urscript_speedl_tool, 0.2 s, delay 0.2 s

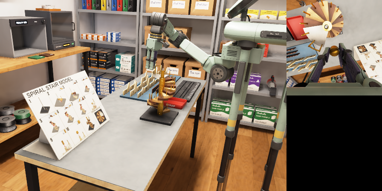R 59 309 1345, -9 100 -2, -57 -7 -82, 26. Base. Camera 604, 1 34 94, 100 -4 0

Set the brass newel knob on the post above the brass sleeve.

speedl(in_tool([0.052, -0.014, -0.018, -0.01, -0.02, -0.13]), a=5)
rq_move(255)
set_base([0.000, 0.000, 0.00])
